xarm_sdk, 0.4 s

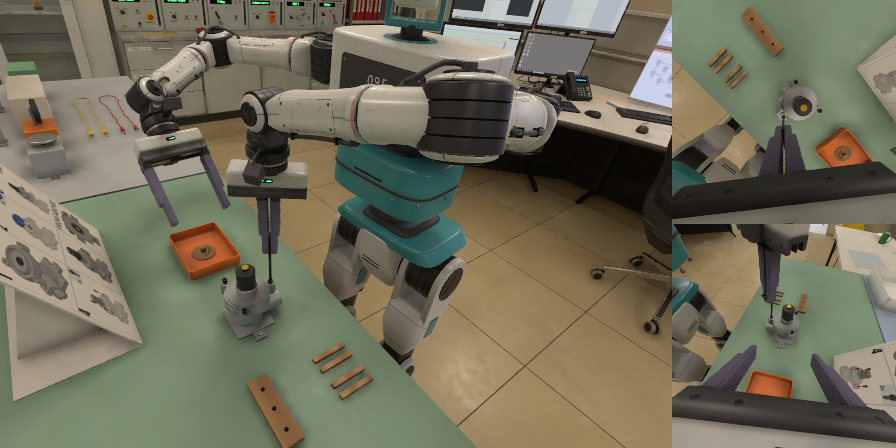R 445 -172 176, 0 71 -70, 100 0 0, 100. L 389 -3 166, 0 0 -100, 77 -63 0, 4. Base. Camera 702 468 612, -59 -57 -57, -73 67 8
right.set_servo_cartesian([444.7, -171.8, 176.0, -179.8, -45.2, 90.0])
right.set_gripper_position(665)
left.set_servo_cartesian([389.4, -2.6, 166.5, 179.9, 0.3, 50.8])
left.set_gripper_position(29)
base.move(0.0, 0.0, 0.0)

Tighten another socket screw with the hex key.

right.set_servo_cartesian([444.7, -172.1, 176.0, -179.8, -45.2, 89.9])
left.set_servo_cartesian([389.4, -2.7, 160.7, 180.0, 0.3, 51.6])
left.set_gripper_position(0)
